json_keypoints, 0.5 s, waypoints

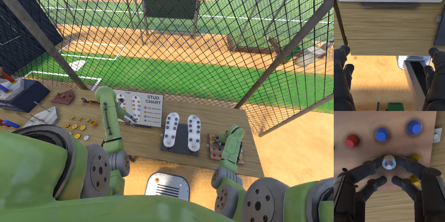R 476 -356 42, 14 -2 -99, 16 99 0, 19, tips 19 -17 147, 18 17 146, -18 11 145, -18 -12 145. L 397 351 286, 0 0 -100, 0 -100 0, 126, tips 18 74 147, 18 -74 147, -18 -74 147, -18 74 147. Base. Camera 103 13 918, 56 10 -82, 18 -98 0
{"right": {"points": [459.4, -353.2, 160.7, 472.7, -374.8, 41.8, 478.8, -336.5, 41.8], "thumb": [18.7, -17.3, 146.6], "index": [18.4, 17.4, 146.4], "middle": [-18.4, 11.3, 144.8], "ring": [-18.4, -12.5, 145.4]}, "left": {"points": [396.9, 350.7, 406.0, 396.7, 277.9, 285.8, 396.8, 424.0, 286.1], "thumb": [18.4, 74.0, 146.6], "index": [18.4, -74.1, 146.5], "middle": [-18.4, -74.1, 146.5], "ring": [-18.4, 74.1, 146.5]}, "base": [0.0, 0.0, 0.000]}

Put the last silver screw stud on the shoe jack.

{"right": {"points": [467.7, -332.0, 234.2, 482.8, -344.6, 115.3, 477.9, -322.8, 114.4], "thumb": [18.7, -6.8, 143.1], "index": [18.4, 2.0, 141.2], "middle": [-18.4, 1.3, 141.4], "ring": [-18.4, -2.8, 142.0]}, "left": {"points": [396.9, 350.6, 405.9, 396.8, 277.8, 285.8, 396.9, 423.9, 286.1]}, "base": [-0.1, -0.1, 0.000]}
